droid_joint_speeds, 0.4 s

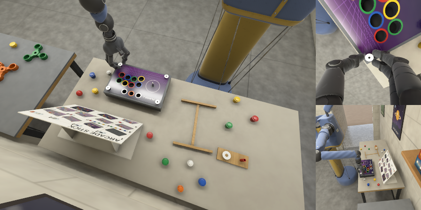R joints 81 83 -99 111 -74 -8 147, 542 -621 85, -1 0 -100, 87 -50 0, 21, tips 0 -23 176, 15 20 178, -15 21 178. Torso joints 810. Base. Camera 971 -183 765, -36 -17 -92, -40 92 -1

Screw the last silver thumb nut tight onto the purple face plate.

[-0.05, 0.01, 0.05, -0.01, 0.00, 0.02, -1.78, 0.82, 0.000, 0.000, 0.000, 0.000, 0.005, -0.001, 0.000, 0.005, 0.000, 0.002, 0.000, 0.000, 0.000]
